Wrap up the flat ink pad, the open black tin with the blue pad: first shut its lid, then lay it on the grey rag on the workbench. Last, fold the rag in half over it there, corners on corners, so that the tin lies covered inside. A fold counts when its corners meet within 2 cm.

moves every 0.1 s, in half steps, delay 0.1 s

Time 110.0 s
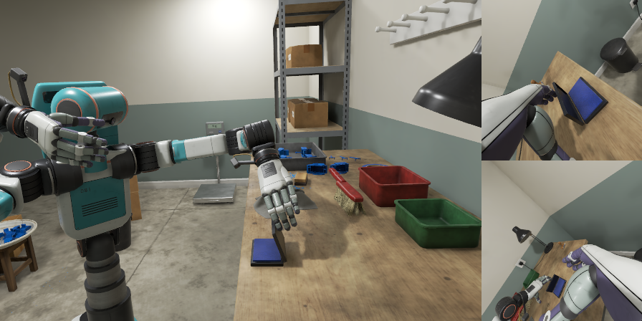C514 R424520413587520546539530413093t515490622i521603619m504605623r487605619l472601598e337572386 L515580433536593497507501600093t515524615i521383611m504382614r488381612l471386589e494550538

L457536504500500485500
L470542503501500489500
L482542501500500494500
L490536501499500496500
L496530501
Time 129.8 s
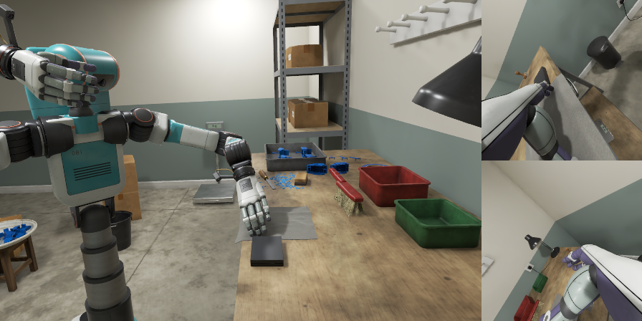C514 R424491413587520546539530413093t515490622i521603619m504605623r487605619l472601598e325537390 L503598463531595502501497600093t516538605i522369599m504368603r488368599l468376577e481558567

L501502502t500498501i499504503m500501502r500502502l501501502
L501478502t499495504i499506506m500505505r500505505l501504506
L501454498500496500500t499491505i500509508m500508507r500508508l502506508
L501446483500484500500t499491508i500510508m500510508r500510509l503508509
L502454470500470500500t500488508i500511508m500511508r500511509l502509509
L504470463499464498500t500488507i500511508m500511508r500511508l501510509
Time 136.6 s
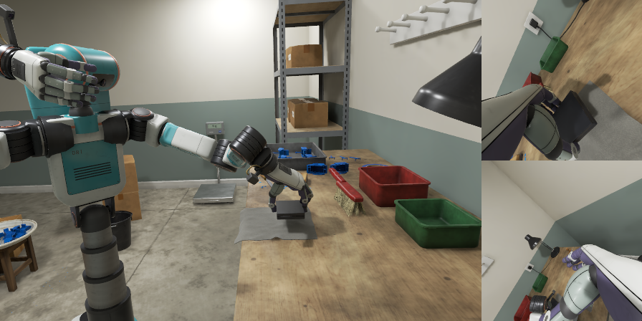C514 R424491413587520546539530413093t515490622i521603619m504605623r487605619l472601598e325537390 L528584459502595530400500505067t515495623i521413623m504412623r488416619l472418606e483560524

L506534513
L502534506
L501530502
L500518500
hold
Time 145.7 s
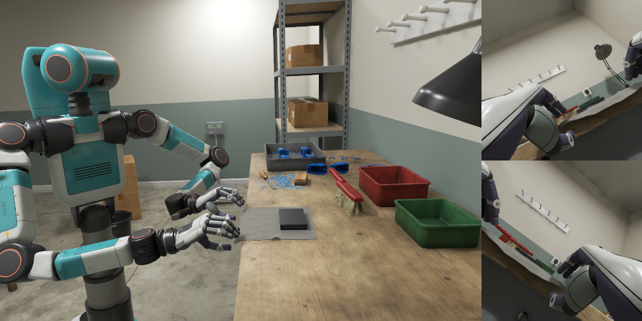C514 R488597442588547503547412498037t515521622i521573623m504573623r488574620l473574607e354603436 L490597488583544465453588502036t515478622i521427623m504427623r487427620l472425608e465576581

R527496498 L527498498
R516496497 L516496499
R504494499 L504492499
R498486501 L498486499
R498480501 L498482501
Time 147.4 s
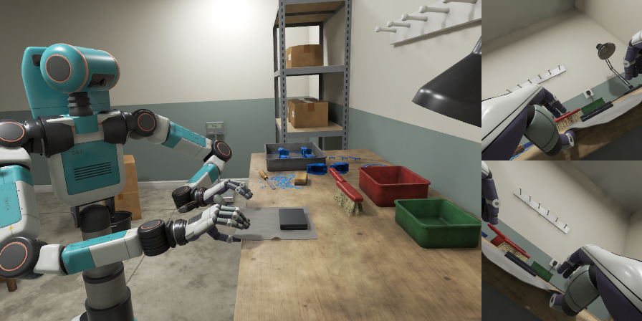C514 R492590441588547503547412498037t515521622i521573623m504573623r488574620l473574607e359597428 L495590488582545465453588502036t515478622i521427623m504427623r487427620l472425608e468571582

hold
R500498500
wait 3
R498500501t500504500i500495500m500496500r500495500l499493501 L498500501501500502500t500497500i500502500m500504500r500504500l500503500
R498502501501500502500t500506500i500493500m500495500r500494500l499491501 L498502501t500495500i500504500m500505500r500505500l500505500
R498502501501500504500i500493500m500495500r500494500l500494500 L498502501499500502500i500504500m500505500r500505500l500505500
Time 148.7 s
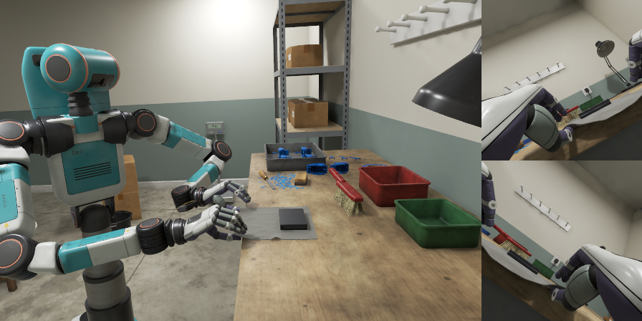C514 R491591441586551503551414497014t516532622i521559622m504562623r488561620l472566608e358593423 L494591488580548465450586502018t515470622i521435623m504439623r487437620l472437608e468571582

Rt499505500i500495499m500495500r500494500l500499500 L498500501t500496500i500505499m500506500r500505500l501504500
Rt499505500i500496499m500495500r500494500l500495500 L498500501499500502500t500496500i500505499m500506500r500505500l500505500
R500500500t500505500i500496499m500495500r500494500l500493500 Lt500496500m500506500r500505500l500505500
Rt500506500i500496499m500495500r500494500l500493500 L500500500500500500500t500496500i500501500m500506500r500506500l500505499
Rt500506500i500496499m500495500r500495499l500494500 Lt500495500m500506500r500506500l500505499
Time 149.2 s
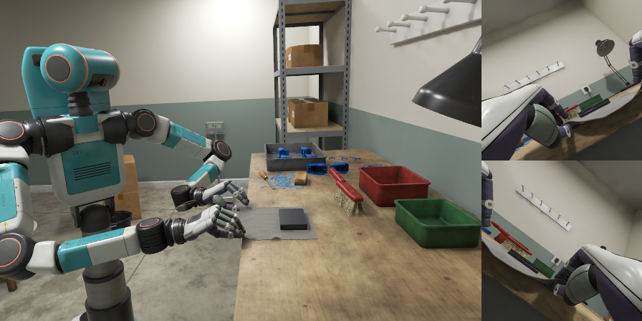C514 R491591441586551503551414498000t515539623i521553621m504554623r488551620l472561608e358592422 L494592488580549465448586502004t515464622i521441622m504448623r487446620l472444607e468571582

Rt500506500i500496499m500495500l500493499 Lt500495500m500505500r500506500
Rt500507499m500494500l500494499 Lt500495500i500503499r500505500l500501500
Rt501510496m500497499r500499500l500494499 Lt500495500i500504499
Rt503524488i499489495m501493496l501496499 Lt500494499l500502500
Rt505535480i498482492m501489494 Lt500494500i500498501l500504499
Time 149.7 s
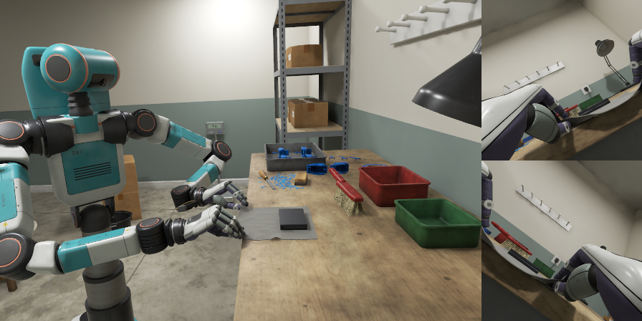C514 R491591441586551503551414498000t515541623i522552620m504551624r488548619l472551606e358592423 L494592488580549465449586502000t516459623i521444621m503451624r487452620l472447607e468571582

Rt506538476i497480490m501488493 Lt499494499i500498500
Lt499494499i500503499
Rm502489494 Li500499500
R500498500t506535478 L500498500
R506490500501500504500 L506490500501500504500t499498499
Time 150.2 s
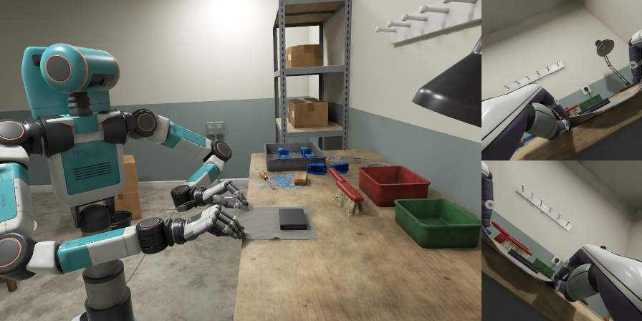C514 R491591441586551503551414498000t514545622i522553621m502550623r488547619l473550606e358592422 L494592488580549465449586502000t516457623i521441622m503450625r487453620l472451606e468571582

R513480500502500508500e523448456 L513480500500500508500i500499500
R520472498501500512500e534424446 L520472498500500513500
R526470497501502516500e542416450 L527470498502500514500t501486494i500501500m501506497r500497500l500497501
R518478497500502513500 L518478499501500510500t503474486i499508498m502510495
Rm503489494 Lt505465477i499515495m502513492
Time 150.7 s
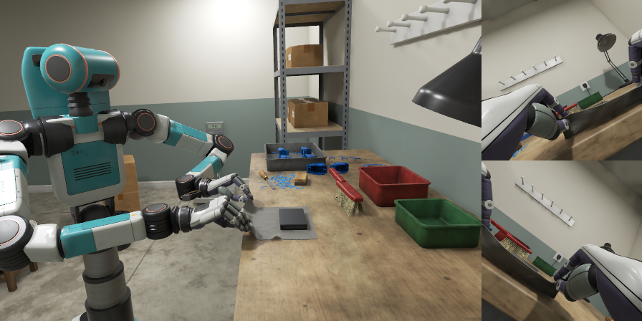C514 R496586441580560503560420496000t514546622i522553621m502550623r488547619l473550606e367576412 L499586488575557465440580503000t517453622i521440622m504450624r487450620l472448607e471565583

R498498501 Lt504468479
hold
Lm501511494
Lt503474481
Lt503474482m500502499
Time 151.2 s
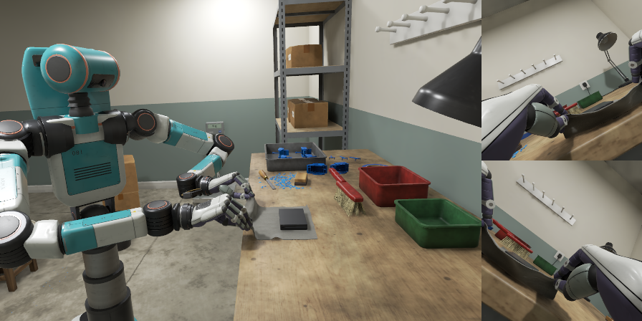C514 R496586441580560502560420497000t517546622i523555621m508552624r488547619l473550606e367575411 L499586488574557465440580503000t518448620i521437623m505461618r487450620l472448607e471565583

hold
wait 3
R518484499501502502500 L518484499500500508500
R537472498500502506500 L539470499503498518500
R551466497498504509500 L556466498503498526500
R557470496501506510500 L562468497503498530500
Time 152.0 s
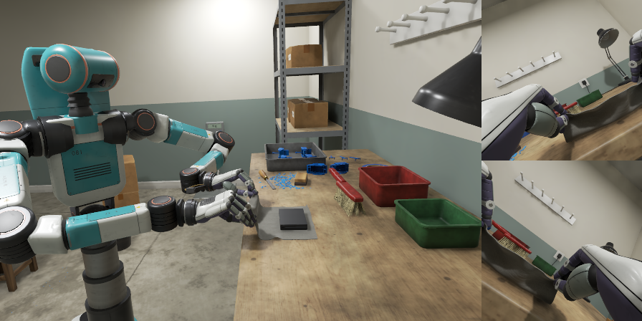C514 R502582441578562502562422496000t517545622i523555621m508552624r488547619l473550606e374568411 L504583487569564467433574503000t518447620i521437623m505461618r487450620l472448607e473558584

R562478497501506512500 L567474495503498532500
R563486496500506513500 L569484494506498534500
R565498494500506513500e564446533 L569496494506498534500
R563508494501508512500 L567508495504498534500
R557518496501508512500 L563518496504498534500
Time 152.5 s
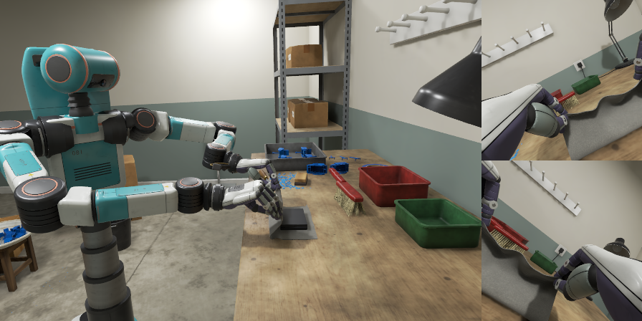C514 R519579439571571498570430492000t517546622i523555621m508552624r488547619l473550606e391554419 L522579486547584471413550504000t518447619i521437623m505461618r487450620l472448607e476550584

R551526497501506512500 L557524496504500534500
R541528496501506512500 L545528497506500534500
R532528497501508512500 L535528498505500530500
R522524498500506508500 L524524497503500524500
R515520500500504506500 L518520497504500520500
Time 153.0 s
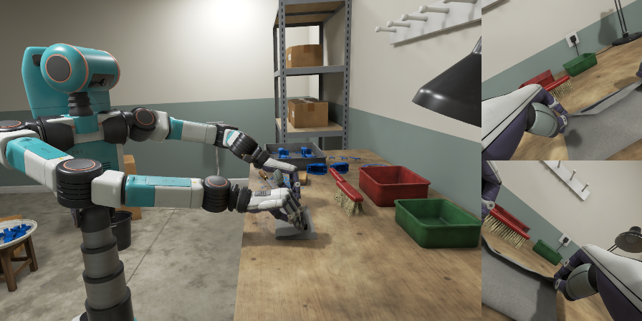C514 R531587438562578495577438486000t517545622i523555621m508552624r488547619l473550606e403550433 L534587485519595475402521505000t518447619i521436623m505461618r487450620l472448607e478552578

R508516500 L510514497
R504508501 L504510501501498502500
R500504500 L501506502
Re498508501 L500502500500500500500
hold
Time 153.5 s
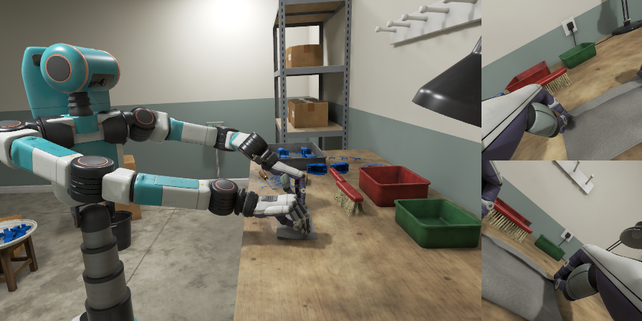C514 R532590438560580494578440485000t517545622i523555621m508552624r488547619l473550606e405551436 L536590485513596476401514505000t518447619i521436623m505461618r487450620l472448607e479554576

L498498501
hold
hold
R500498500499500496500t504533479i497480491 L502496501t503476483
R502496501498500492500t502520488i497487495m496495496r499508502l498506502 L506494500t501489491i499511497m499492502r500493501l499493501
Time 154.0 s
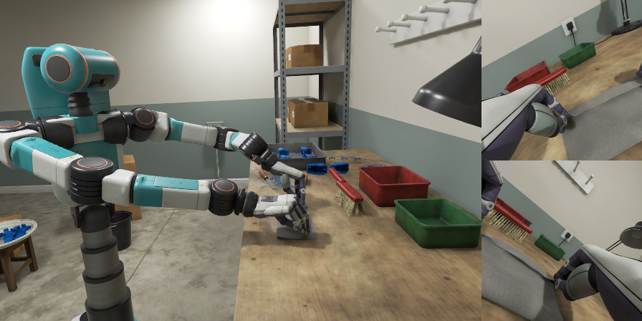C514 R532590438561579494578439485000t517545622i523555621m508552624r488547619l473550606e404552436 L536590485512596476401514505000t518447619i521436623m505461618r487450620l472448607e479554577

R502494501499500490500t499493499i500507501m496511499r499519502l497519502 L508492500t498516502i500497500m500474506r500483501l498484502
R502494499499500488500t499477501i500518502m499522500r499529501l499524501 L506492498t498529503i500488500m499466505r499474500l500476500
R502494499498500486500t500473501i500519501m500521500r500519499l501519500 L506492498499500496500t498535503i500485500r501481499l501483500
R500492500496500487500t500476500i499517500r501509498l501510499 L506492500500500492500t499526501m500487499l501491499
R498486501496500487500t500489499i499508500m499507499r501505498l502507499e490524503 L504486501499500490500t499512500i500496500m500489499r501495499l501494499
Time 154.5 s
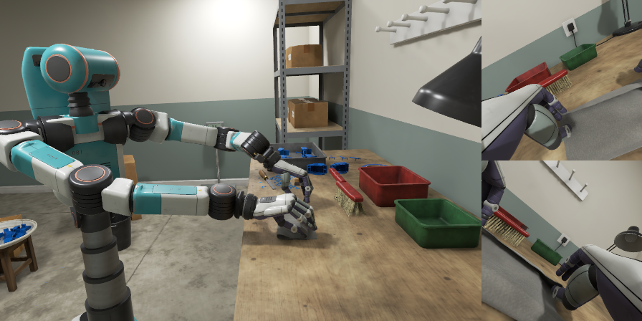C514 R534588438569572493571431486034t515524623i521573623m505572623r486574621l471575608e402560438 L539588485514596476401516505035t515476622i521424623m504428624r487425620l471425608e479554576

R496478501498500486500l501504499e490516495 L502478501499500488500m500492499
R494464500499500490500t499500500e490498480 L500462500499500490500m500495500
R490456501498500494500i500499500r500501500e490478467 L498454501500500494500e505482503
R492468500499500496500e493480475 L498466501
Rl501499500
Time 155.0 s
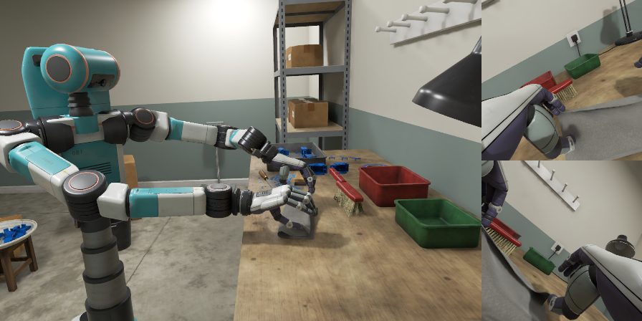C514 R532580438575566491565425488045t515517622i521578623m504577623r487578619l472579607e400558433 L539580485522594475403524505047t515483622i521422623m504421623r488421619l472420607e479551577

R501500502
Lm500501500
Rl500499500
R499500502501500502500t500501500i500498500m500499500r500499500l499493501
R493512510502502508500t500505500i500495500m500496500r500495500
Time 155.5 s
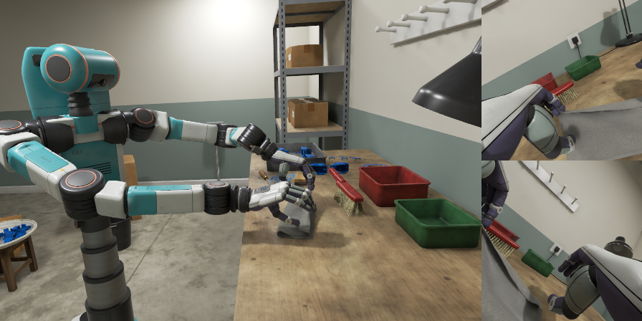C514 R532580438575566491565425488045t515518622i521577623m504577623r487578619l473578607e400558433 L539580485522594475403524505046t514483622i521422623m504422623r488421619l472420607e480551577

R488524516503502516500l500495501
R489528514503502518500t500504500i500495500m500496500r500495500
R495528510503502516500t500504500i500496500m500496500r500496500
R498522509501500512500t500504500m500496500r500496500
R499516504502500508500m500499500
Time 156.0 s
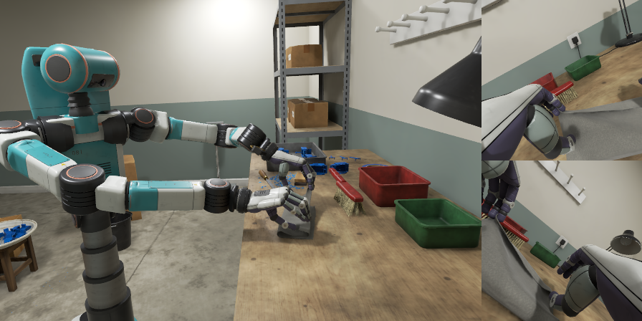C514 R530587441566575492574434485032t515523622i521570623m504571623r487572619l472572608e401554432 L539580485522594475403524505046t514483622i521422623m504422623r488421619l472420607e480551577

Rt501512497i500493499m500497499
Rt501500500i501500500m500501500
R501498502t501507498i500496499m500498499r500496500l500497500
Rt499495502i500503501m500500501r500500501l500501500
Rr500501500l500501500
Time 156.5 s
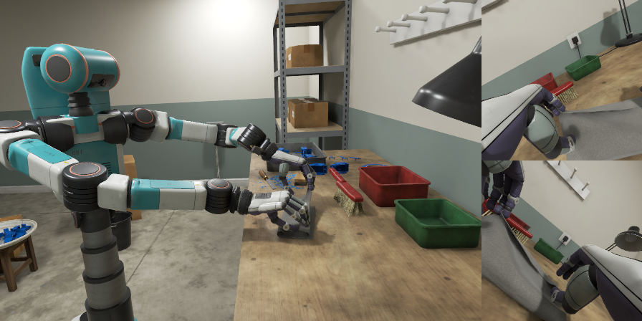C514 R530588442564577492575436484022t516531621i521566622m504569622r487568619l472570608e402554433 L539580485522594475403524505046t514483622i521422623m504422623r488421619l472420607e479551577

R500504500
R502508501t500498500i500501500
R509506502
R512502499l500501500
R513500496
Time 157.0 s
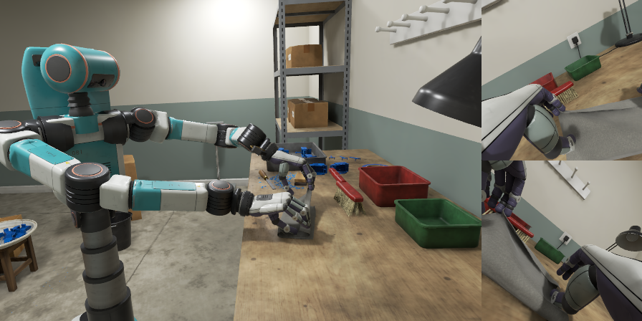C514 R532590442564577492575436484028t515526622i521569623m504569623r487570619l472572608e403554436 L539580485522594475403524505046t514483622i521422623m504422623r488421619l472420607e479551577

R513500496
R512498497
R506496498
hold
R500498500
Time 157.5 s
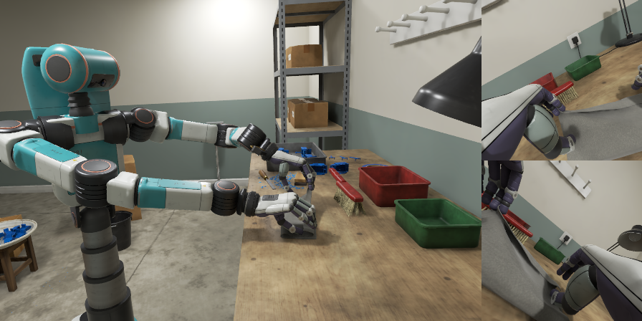C514 R534589441564577492575436484028t515526622i521569623m504569623r487570619l472573608e405553439 L539580485522594475403524505046t514483622i521422623m504422623r488421619l472420607e479551577

hold
hold
R501496502500498500500
R502494499
R506494498500498500500
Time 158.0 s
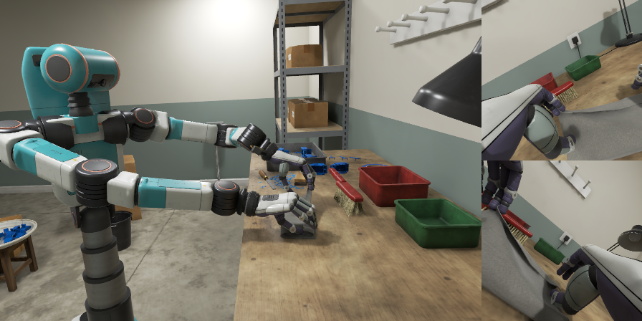C514 R535589441564577493575436485028t515526622i521569623m504569623r487570619l472573608e406553440 L539580485522594475403524505046t514483622i521422623m504422623r488421619l472420607e480551577

R510498497
R512498499
R510498499
R506498498
R504498499
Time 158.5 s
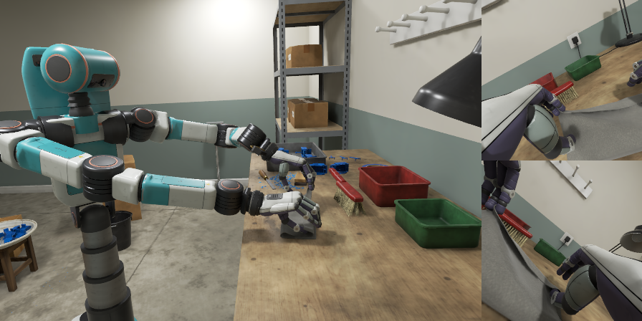C514 R537589440564577493575436485028t515526622i521569623m504569623r487570619l472573608e408552445 L539580485522594475403524505046t514483622i521422623m504422623r488421619l472420607e479551577

hold
hold
hold
hold
R498500501t500503500i500494500m500496500r500497500l500499500
Rt500505500i500493499m500494500r500496500l500498500
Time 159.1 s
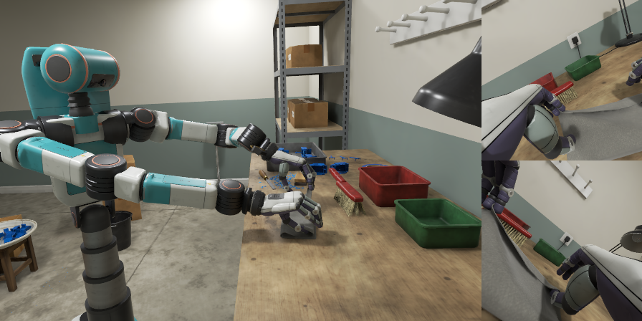C514 R538589440564577493575436485027t515526622i521568623m504569623r487569619l472572608e409552446 L539580485522594475403524505046t514483622i521422623m504422623r488421619l472420607e480551577

R496500499i500493499r500496500l500498500
R494500500t500504500i500495499m500494500r500496500l500497500
R492502500t500504500i500498500m500494500r500496500l500496500
R492502502t500504500i500499500m500494500r500496500
R494500502t500504500i500499500m500494500r500496500l500496500
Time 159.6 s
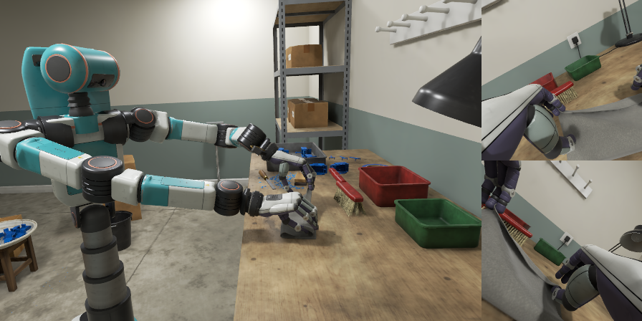C514 R536589441564577493575436485011t515533622i521561622m504559623r487562619l472567608e407553443 L539580485522594475403524505046t514483622i521422623m504422623r488421619l472420607e480551577

R494500502t500504500i500498500m500494500r500496500l500494500
R494500502t500504500i500498500m500494500r500496500l500494500
R494502502t500504500i500496499m500494500r500495500l500493500
Rt500504500i500496499m500494500r500495500l500493499
Rt499504500i500496499r500495500l500494499
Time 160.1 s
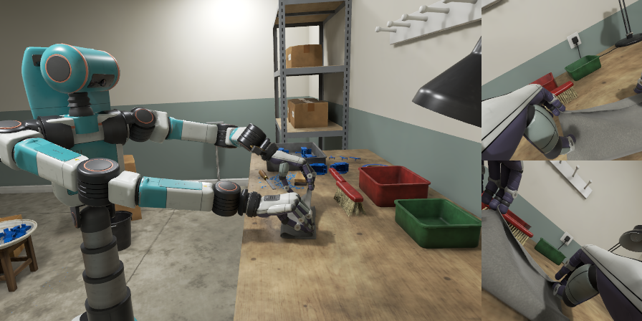C514 R535590441564577493575436485000t516539622i521556621m504550623r487555619l472558608e406554441 L539580485522594475403524505046t514483622i521422623m504422623r488421619l472420607e480551577

Rt499504500r500495500l501496499
Rt499505500i500498500m500498499r500495500
Rt500506499i500497499r500495500
Rt500507499i500496499l500501500
Rt500504499
